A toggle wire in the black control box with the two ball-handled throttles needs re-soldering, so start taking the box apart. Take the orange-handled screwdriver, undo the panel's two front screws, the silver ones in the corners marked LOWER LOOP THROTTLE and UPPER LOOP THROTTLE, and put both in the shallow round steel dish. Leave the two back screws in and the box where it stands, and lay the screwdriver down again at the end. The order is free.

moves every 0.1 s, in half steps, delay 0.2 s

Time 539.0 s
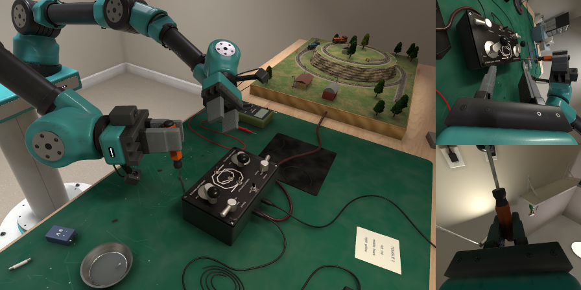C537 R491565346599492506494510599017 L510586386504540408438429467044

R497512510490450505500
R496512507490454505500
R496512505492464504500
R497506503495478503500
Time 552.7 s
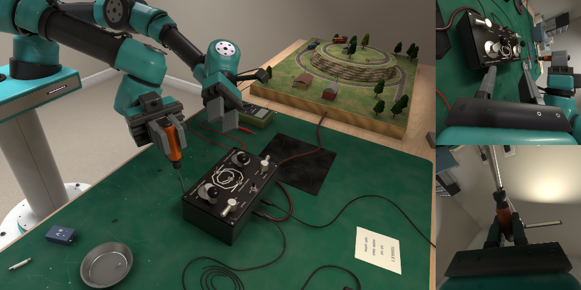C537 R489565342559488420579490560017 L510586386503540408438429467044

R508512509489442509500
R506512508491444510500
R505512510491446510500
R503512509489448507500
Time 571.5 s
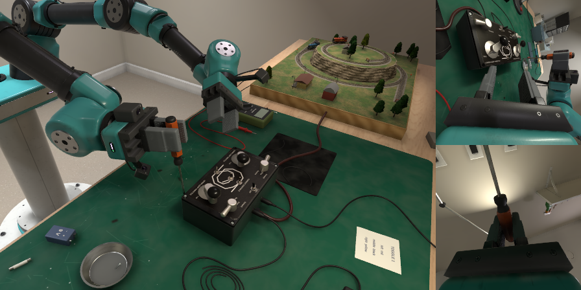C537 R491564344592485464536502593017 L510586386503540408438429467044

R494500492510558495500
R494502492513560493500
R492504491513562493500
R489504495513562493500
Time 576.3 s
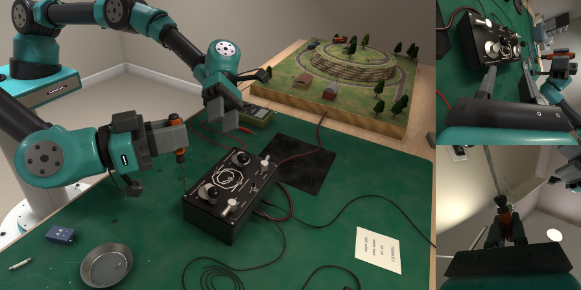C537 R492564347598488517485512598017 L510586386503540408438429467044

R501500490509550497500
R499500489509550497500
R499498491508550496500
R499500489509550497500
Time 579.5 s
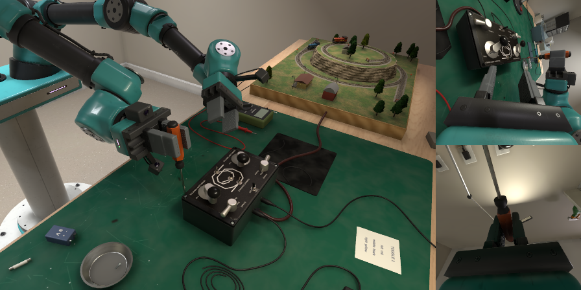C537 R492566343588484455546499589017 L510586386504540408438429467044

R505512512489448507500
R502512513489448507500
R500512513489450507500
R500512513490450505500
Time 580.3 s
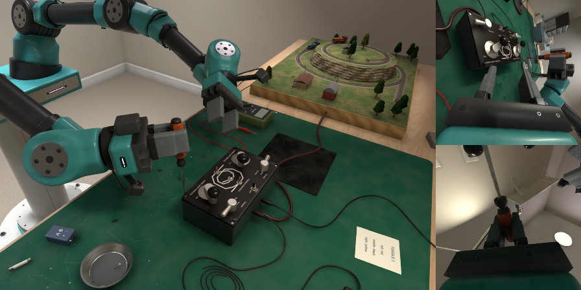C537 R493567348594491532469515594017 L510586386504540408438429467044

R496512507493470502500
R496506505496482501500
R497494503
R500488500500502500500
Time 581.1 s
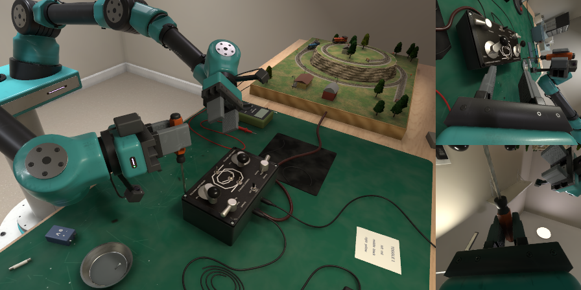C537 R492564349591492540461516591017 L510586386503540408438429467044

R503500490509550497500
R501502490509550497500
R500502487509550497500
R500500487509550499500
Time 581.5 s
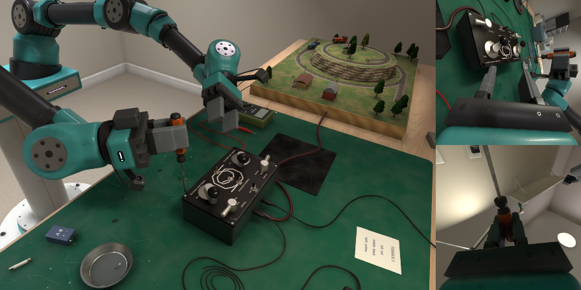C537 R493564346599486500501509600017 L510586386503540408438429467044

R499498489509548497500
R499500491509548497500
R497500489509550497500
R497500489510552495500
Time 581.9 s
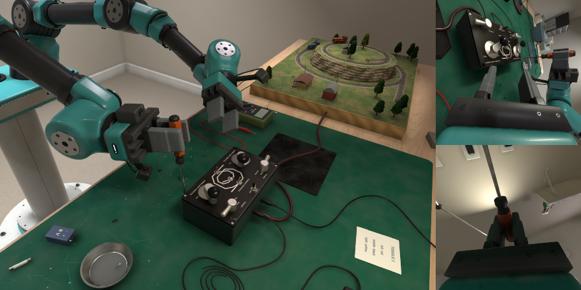C537 R492564344594485468532503595017 L510586386503540408438429467044

R495500490510554495500
R492500491510556495500
R491502489513562493500
R489504488513566493500
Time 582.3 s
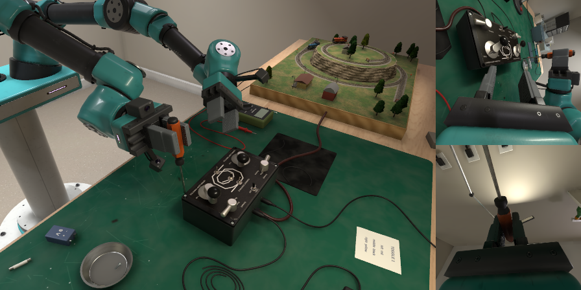C537 R491564341574485434566495575017 L510586386503540408438429467044

R488506492513564493500
R489506495510556495500
R490506497508544496500
R494510500505524497500
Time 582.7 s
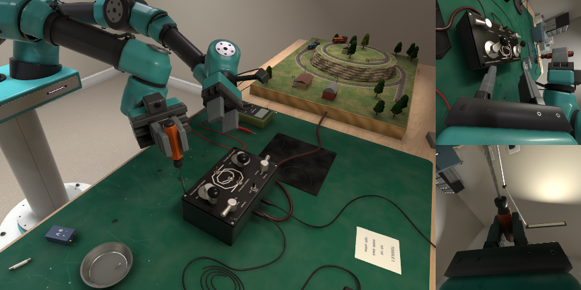C537 R489566339535491407592486536017 L510586386504540408438429467044

R497516501503508499500
R500514500
hold
hold
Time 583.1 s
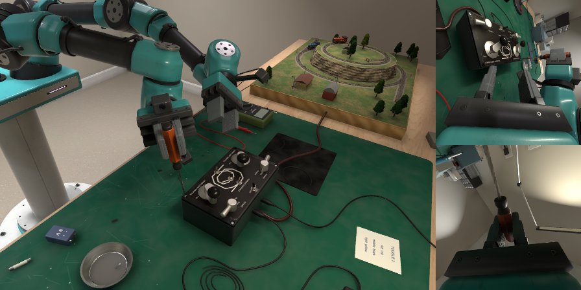C537 R488567339525492403595484526017 L510586386503540408438429467044

hold
R504512501499490502500
R506512502497476503500
R510510503492458504500
R513510506491446508500
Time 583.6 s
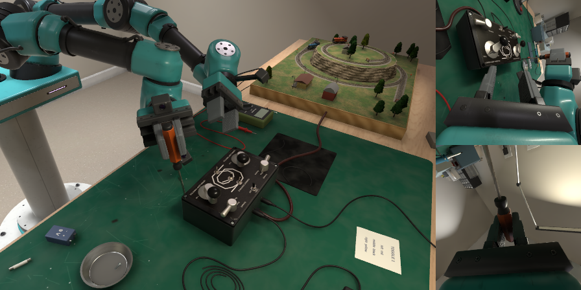C537 R488567339530491405594485531017 L510586386503540408438429467044

R513510506489440507500
R512510508489438509500
R512512510489438509500
R509512511489442509500
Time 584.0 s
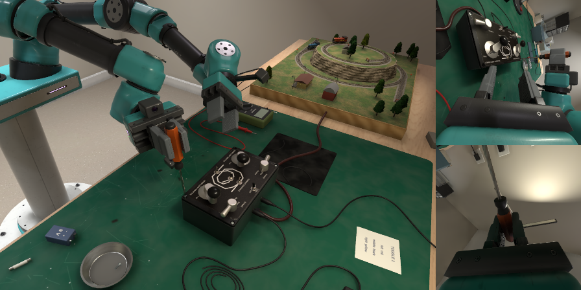C537 R490566341564486425575491565017 L510586386503540408438429467044

R507512511489444507500
R507512513489446507500
R505512512491448508500
R503512511491450508500
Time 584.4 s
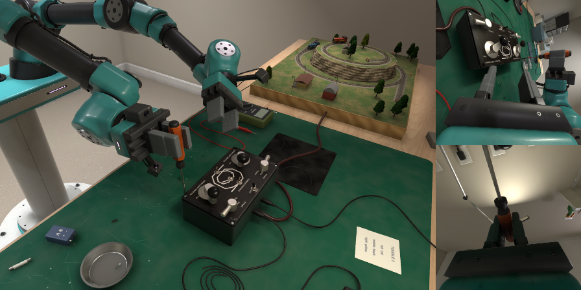C537 R492566343592484463538501593017 L510586386503540408438429467044

R502512513489448507500
R500512513489448507500
R498512512489450507500
R498512512490450505500
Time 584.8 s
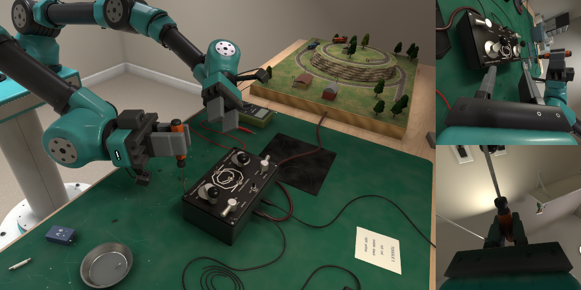C537 R493566345599486495506508600017 L510586386504540408438429467044

R496512511490450505500
R496512511490450505500
R497512510490456505500
R496512507492468504500
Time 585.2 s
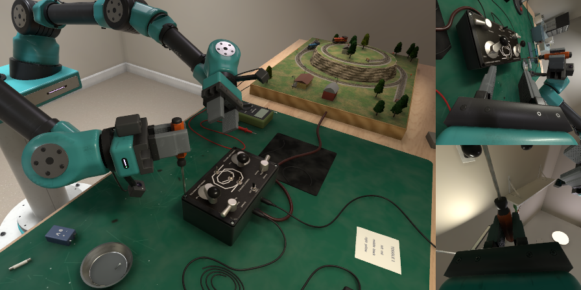C537 R493567348594491532470514594017 L510586386504540408438429467044

R494508505495482503500
R497496503497492501500
R502488501500502500500
R503486497503512499500
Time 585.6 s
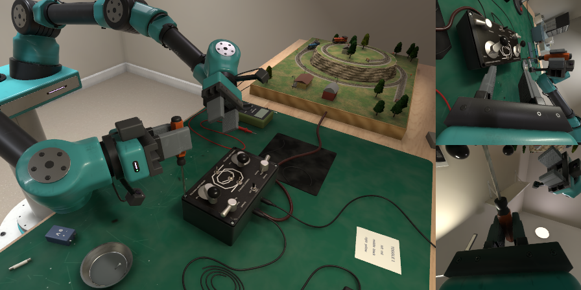C537 R492567350586495550452518586017 L510586386504540408438429467044

R504492495505526497500
R503496490508540496500
R504498489509548497500
R504502489509550499500
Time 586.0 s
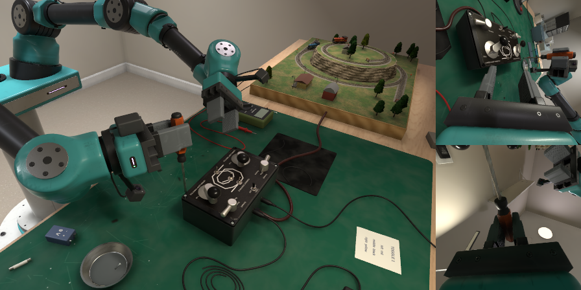C537 R493564348592491537465516592017 L510586386503540408438429467044

R502502488509550499500
R499500489509548497500
R499500489509548497500
R500500487509550497500
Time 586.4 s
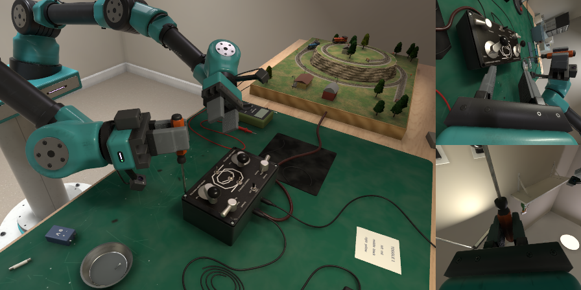C537 R493564346599487501501510600017 L510586386503540408438429467044

R499498489509550497500
R497500489509550497500
R495500488510552495500
R495500490510552495500
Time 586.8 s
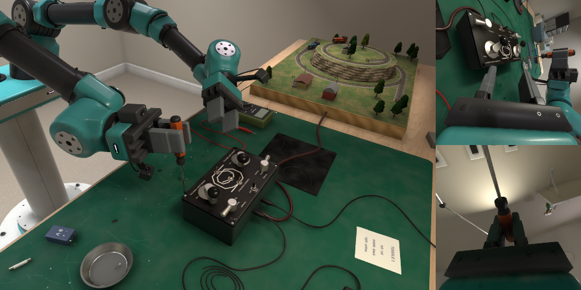C537 R493564343592485464536502593017 L510586386503540408438429467044

R495500490510554495500
R491502489512560495500
R488504490513564493500
R486504491513566493500
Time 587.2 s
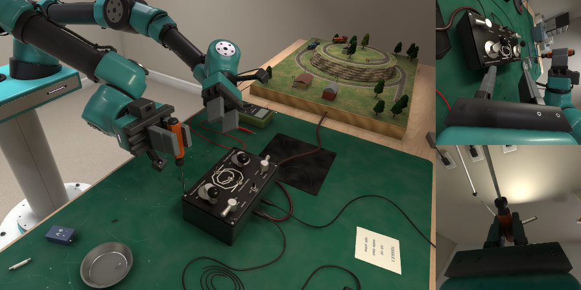C537 R491565340566487426574493567017 L510586386503540408438429467044

R487506494510558495500
R490506497508544494500
R494512498505526497500
R498516499
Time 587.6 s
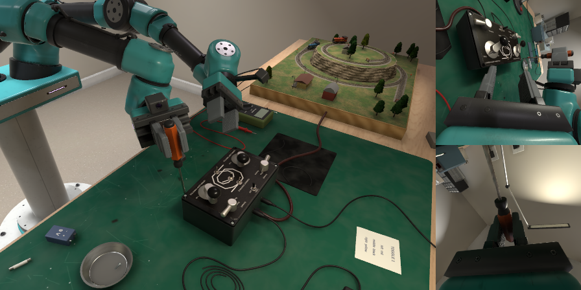C537 R489566339532491406593486533017 L510586386504540408438429467044

R498512499
R500512500500500500500
hold
hold
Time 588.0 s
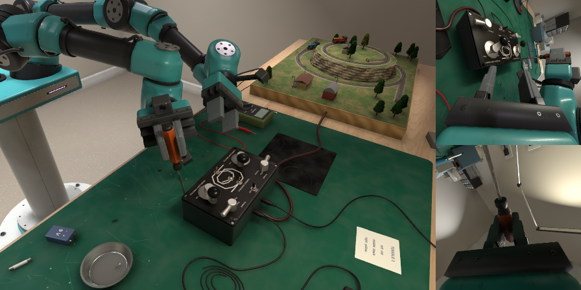C537 R488567339525492403595484526017 L510586386503540408438429467044

R504512501497490501500
R507510504493476502500
R509510505490458505500
R513510506489446507500
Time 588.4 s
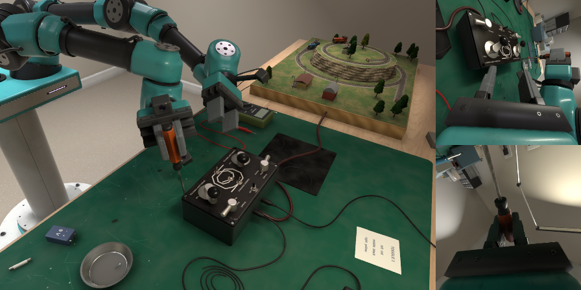C537 R488567339530491405594485531017 L510586386503540408438429467044

R513510506491440508500
R512510508489438509500
R512512510489436509500
R509512511489438509500
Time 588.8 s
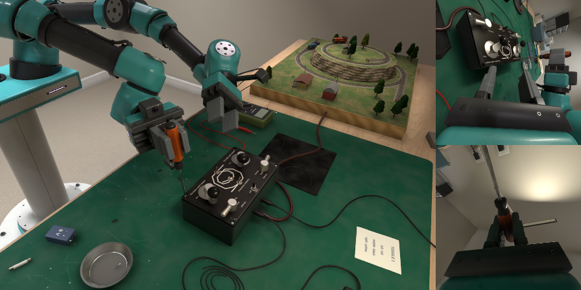C537 R491566341564485425575491565017 L510586386503540408438429467044

R507512513489442507500
R505512512489446507500
R505512512489448507500
R503512511489448507500
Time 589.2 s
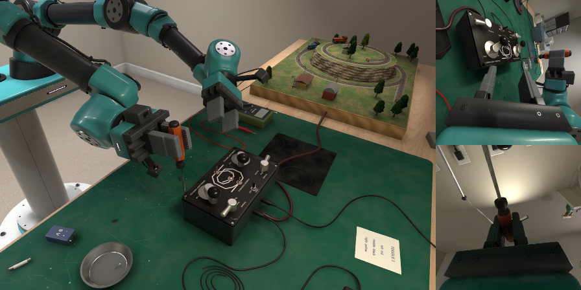C537 R492566343590483460540500591017 L510586386503540408438429467044

R502512513489448507500
R500512513489448507500
R500512515489448507500
R498512514489450507500
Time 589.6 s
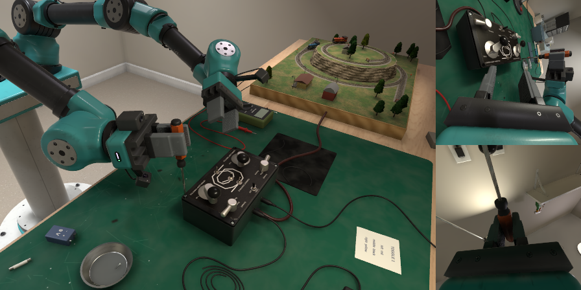C537 R493567345599486498504508600017 L510586386504540408438429467044

R496512511490450505500
R496512511490452505500
R495512509492460504500
R496512505495472503500
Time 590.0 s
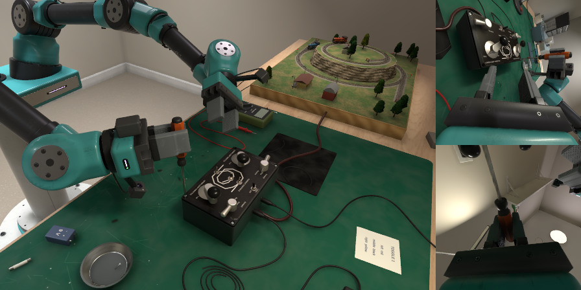C537 R493567348594491534468515593017 L510586386504540408438429467044

R497504503497482503500
R499492504497492501500
R500486500500504500500
R503490497503516499500
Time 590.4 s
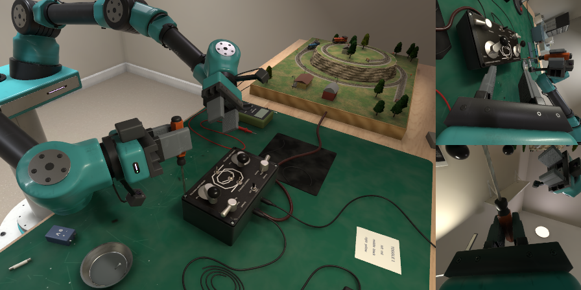C537 R492567349586494550451517586017 L510586386504540408438429467044

R504496495505530497500
R505496491508542496500
R504496489509548497500
R502500488509550497500
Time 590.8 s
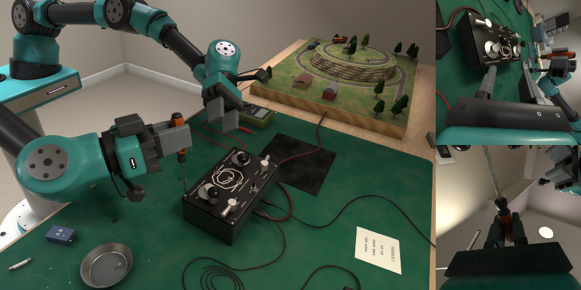C537 R493565348593490535466516593017 L510586386503540408438429467044

R502500488509550497500
R502502488509550499500
R499500489509552497500
R497500489509550497500
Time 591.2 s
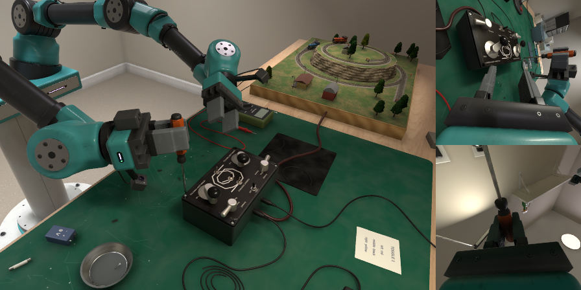C537 R493564345599486499502509600017 L510586386503540408438429467044

R497500489509550497500
R497498489510552495500
R497498491510552495500
R495500490510552495500
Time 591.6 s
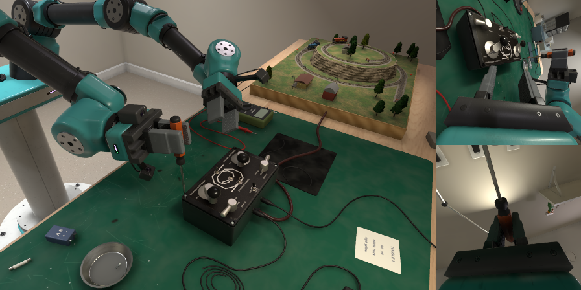C537 R492565343591484462539502592017 L510586386503540408438429467044

R493502489510556495500
R489502488512562495500
R488504490513564493500
R488504492513562493500
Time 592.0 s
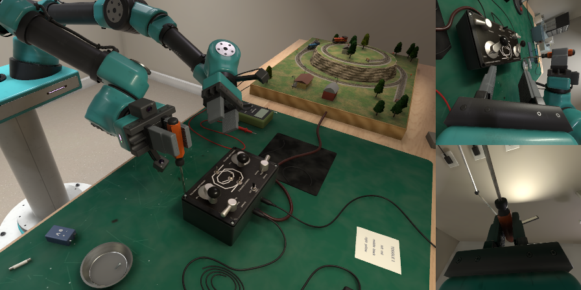C537 R491565341567485428572493569017 L510586386503540408438429467044

R489506495510554495500
R490506497508542496500
R494512500505522497500
R498516499
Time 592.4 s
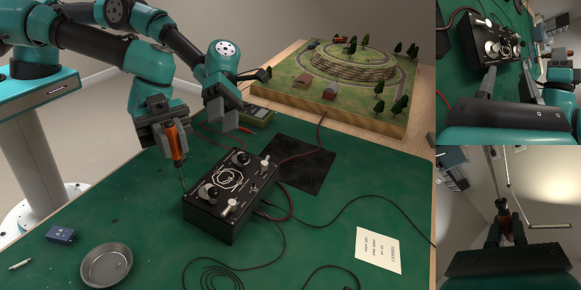C537 R489566339531491405594486532017 L510586386503540408438429467044

R501512498
hold
hold
R503510503496490501500
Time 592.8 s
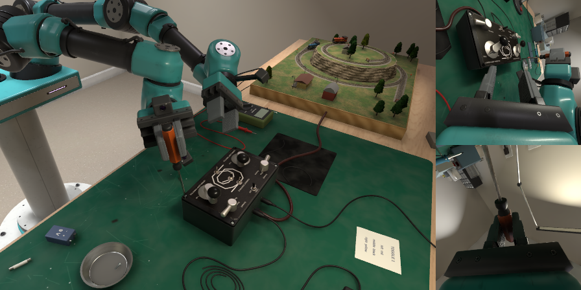C537 R488567339525492403595484526017 L510586386503540408438429467044

R506510506491476501500
R509510505491460503500
R511510505490446505500
R513510506489440507500
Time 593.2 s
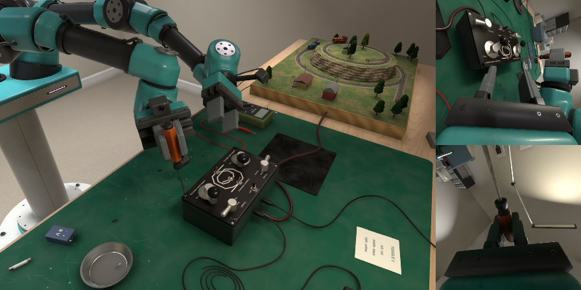C537 R489567340540487409590486542017 L510586386503540408438429467044

R512510508489438509500
R512510510489436509500
R509510511489438509500
R507510511489442509500
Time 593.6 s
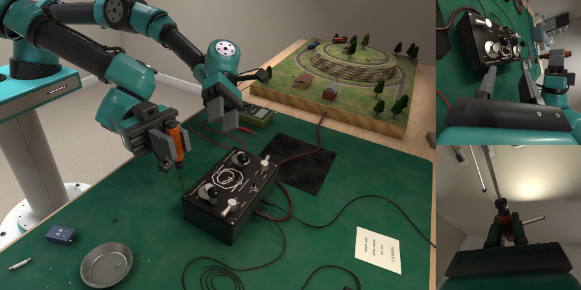C537 R491567341576483438563495578017 L510586386503540408438429467044

R507510513489444507500
R505510512489446507500
R502510513487446507500
R502512513487448507500
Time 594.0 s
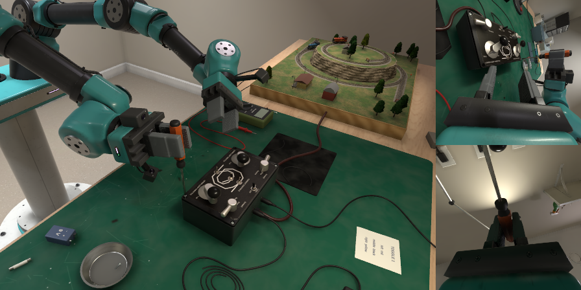C537 R493567344595483474526503596017 L510586386503540408438429467044

R500512513489448507500
R498512512489448507500
R498510512490448505500
R496512511490450505500
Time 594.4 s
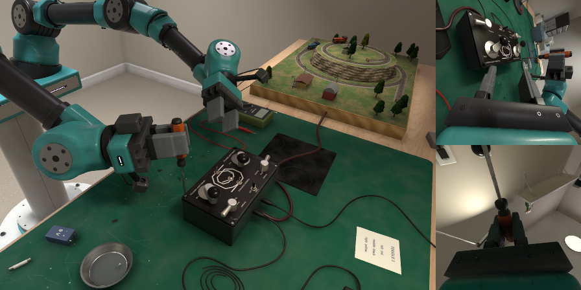C537 R493567347598487513489511599017 L510586386504540408438429467044

R496512511490454505500
R495510509492462504500
R496510505493472502500
R497502503496484501500
